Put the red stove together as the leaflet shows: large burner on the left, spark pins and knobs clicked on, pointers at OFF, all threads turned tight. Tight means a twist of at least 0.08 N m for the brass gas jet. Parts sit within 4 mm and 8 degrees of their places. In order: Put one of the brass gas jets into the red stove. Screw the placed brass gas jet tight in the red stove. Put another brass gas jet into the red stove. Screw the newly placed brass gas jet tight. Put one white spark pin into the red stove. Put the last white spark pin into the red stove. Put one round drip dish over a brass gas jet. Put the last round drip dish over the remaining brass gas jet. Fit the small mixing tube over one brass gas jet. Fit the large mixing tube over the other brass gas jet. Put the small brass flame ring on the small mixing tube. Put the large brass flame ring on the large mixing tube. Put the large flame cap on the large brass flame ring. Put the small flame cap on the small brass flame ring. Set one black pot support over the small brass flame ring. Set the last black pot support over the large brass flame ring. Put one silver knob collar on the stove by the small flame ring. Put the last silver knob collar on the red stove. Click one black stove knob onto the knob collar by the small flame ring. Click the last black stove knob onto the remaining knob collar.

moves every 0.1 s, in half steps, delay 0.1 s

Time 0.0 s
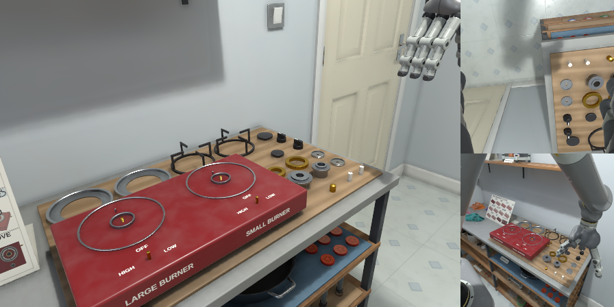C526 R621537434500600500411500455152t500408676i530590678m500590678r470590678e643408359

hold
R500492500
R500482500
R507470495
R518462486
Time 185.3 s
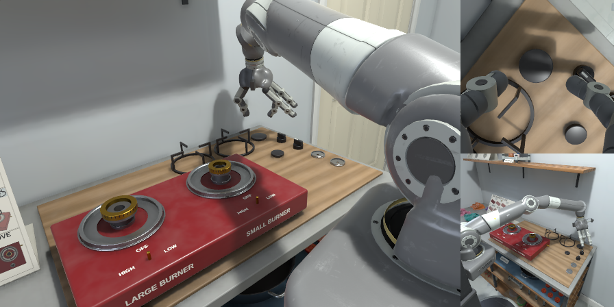C526 R520590516509597524594500467065t500455676i530625657m500543678r470625657e521512401

R499536503501518502500
R501522502501510502500
R503512501500504500500
R500504500
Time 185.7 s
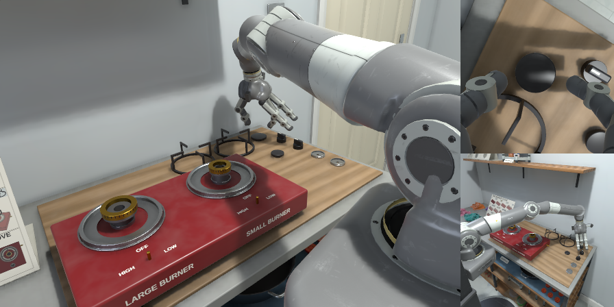C526 R520597516511597523589500455065t500455676i530625657m500543678r470625657e522517403

hold
hold
R500508500
R498520501
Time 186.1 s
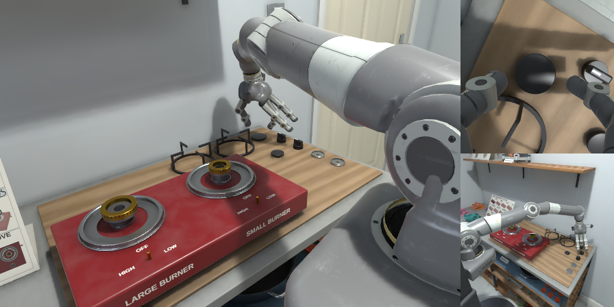C526 R520597516511597523589500455065t500455676i530625657m500543678r470625657e522517403

R500536500
R500544500
R500540500
R500530500
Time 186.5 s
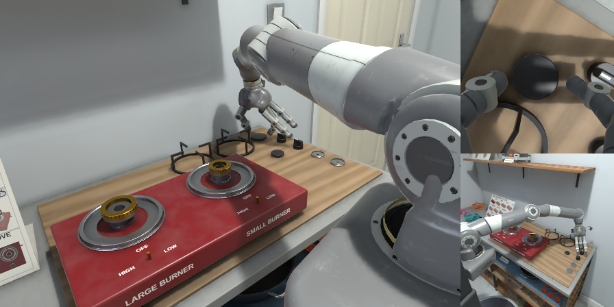C526 R520606516511597523589500455065t500455676i530625657m500543678r470625657e523523403

R500516500
R499508498
Rt500508500m500492500
Rt500502500m500497500
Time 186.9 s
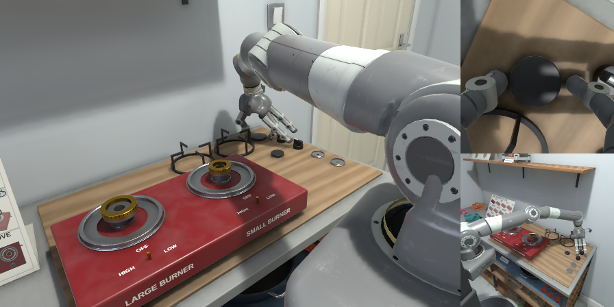C526 R520608516512597523589500455065t500454676i530625657m500543678r470625657e522523403

Rt500507499i500495504m500490499r500497503
R500510500t500511498i500493506m500484497r500493506
Rt500512498i500493506m500483497r500491508
Rt500512498i500492506m500485497r500492507
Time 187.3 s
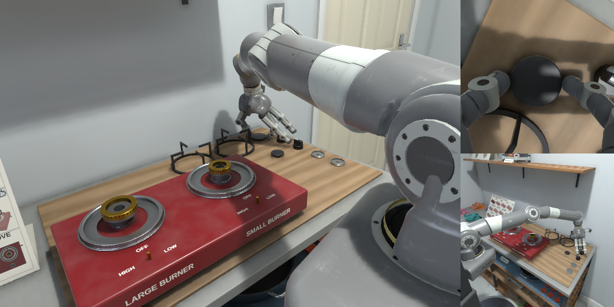C526 R520608516511597524589501455054t500458675i530620661m500536677r470621660e523523403

Rt500513498i500492506r500492506
Ri500492506r500492506
Ri500492505r500494504
R501504497i500492505m500485497
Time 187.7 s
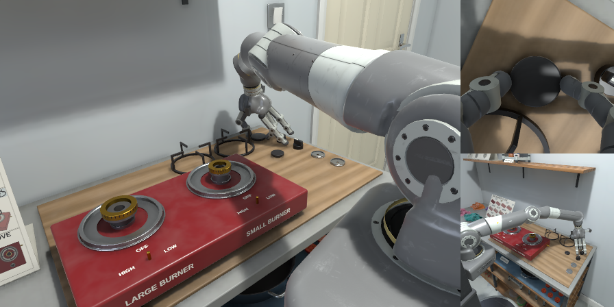C526 R520608516511597524589501455053t500459675i530611668m500536677r470609669e523523403

R501498497i500492505
R501482497i500492505r500497502
R501458497i500492504r500495503
R495436491500498500500
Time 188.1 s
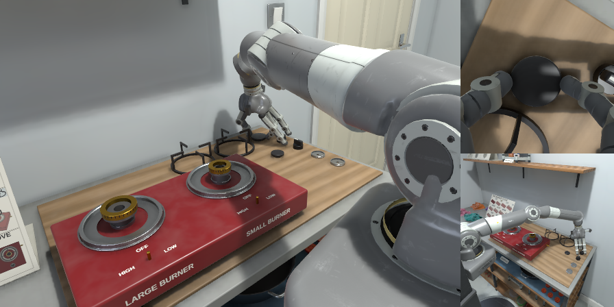C526 R520605516511597523589500455042t500464675i530602673m500530676r470607671e522520403

R490424481500496500500t500509499m500490499r500498501
R480416467499494498500t500496502i500520487m500510504r500516488
R478432464499494498500i500520488m500512504r500517488
R487470480t500493502i500518488
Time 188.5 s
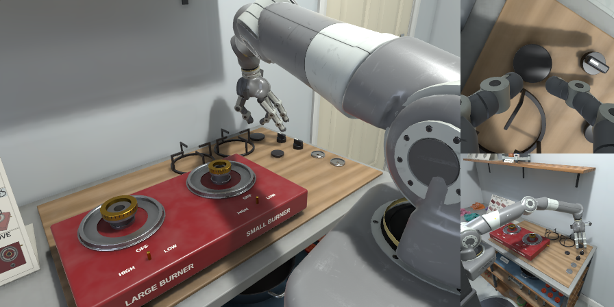C526 R517589511510596524591501458029t500471674i530606670m500524676r470611668e515502396

R497496495i500512491r500510492
Ri500509493
hold
hold
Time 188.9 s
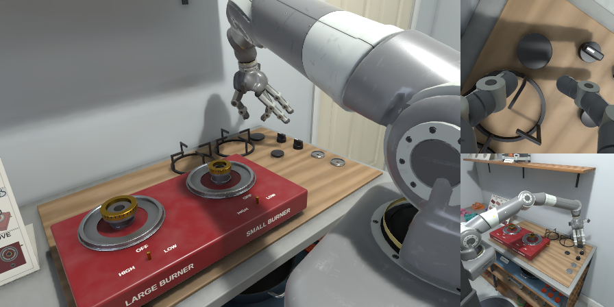C526 R516587509511597524591500459043t500466676i530623658m500532678r470624658e514502396

R500492500
R502480499t500498500m500502500
R508468485t500490500m500510500
R519466467498502501500t500486500m500514500
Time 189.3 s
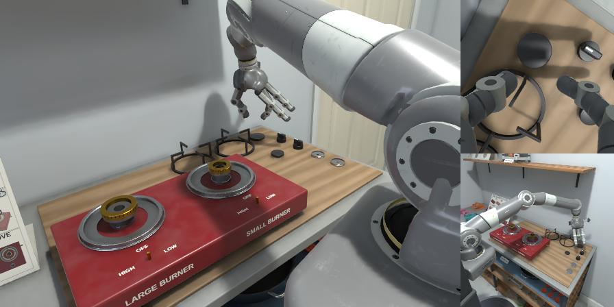C526 R516584509511597524591500459045t500465676i530625657m500533678r470624657e514498394

R532472445493506504500
R544480426491510505500t500492500
R549488417488512504500
R549494414487514505500
